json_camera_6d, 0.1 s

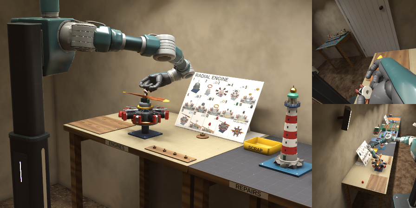R -51 -72 2181, -57 61 -55, -76 -14 63, 24, tips 16 20 107, 16 74 107, 6 44 74, -10 40 66, -22 39 59. Base. Camera 1433, 0 -98 -22
{"arm": {"position": [-0.051, -0.072, 2.181], "rotation": [-0.308, -0.779, -0.546, -0.763, -0.141, 0.631], "gripper": 0.024, "thumb": [0.016, 0.020, 0.107], "index": [0.016, 0.074, 0.107], "middle": [0.006, 0.044, 0.074], "ring": [-0.010, 0.040, 0.066], "little": [-0.022, 0.039, 0.059]}, "base": [0.000, 0.000, 0.000]}

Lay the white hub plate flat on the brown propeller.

{"arm": {"position": [-0.051, -0.067, 2.182], "rotation": [-0.348, -0.780, -0.521, -0.697, -0.156, 0.700], "gripper": 0.025, "thumb": [0.016, 0.019, 0.107], "index": [0.016, 0.074, 0.107], "middle": [0.006, 0.043, 0.074], "ring": [-0.010, 0.040, 0.066], "little": [-0.021, 0.039, 0.059]}, "base": [0.000, 0.000, 0.000]}
